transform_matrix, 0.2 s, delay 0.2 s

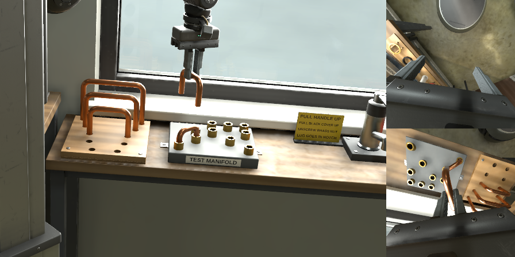R 140 -731 945, 0 1 -100, 31 95 1, 14. L 312 -50 1047, 0 0 -100, 0 100 0, 110. Camera -808 352 1445, 59 -69 -41, -73 -68 9
right matrix: -0.950 0.314 -0.002 0.140 0.313 0.950 0.007 -0.731 0.004 0.006 -1.000 0.945; gripper: 0.014
left matrix: -1.000 -0.001 -0.001 0.312 -0.001 1.000 0.000 -0.050 0.001 0.000 -1.000 1.047; gripper: 0.110

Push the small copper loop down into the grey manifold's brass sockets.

right matrix: -0.809 0.588 -0.007 0.093 0.588 0.809 0.000 -0.799 0.006 -0.004 -1.000 0.906; gripper: 0.000
left matrix: -1.000 -0.002 -0.001 0.312 -0.002 1.000 0.001 -0.050 0.001 0.001 -1.000 1.047
